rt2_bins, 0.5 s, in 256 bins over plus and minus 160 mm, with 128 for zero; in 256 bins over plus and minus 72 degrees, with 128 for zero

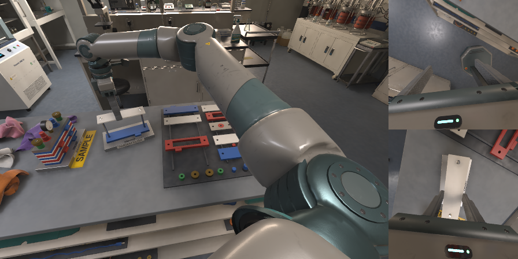R 752 -216 145, 0 0 -100, -95 31 0, 55. L 385 379 380, -1 -1 -100, 0 -100 1, 128. Base. Head -43 42. Camera 116 -55 577, 54 -51 -68, -69 -73 0

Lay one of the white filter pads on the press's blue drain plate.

0 128 128 70 128 128 128 169 128 128 128 128 128 128 0 128 128 128 128 128
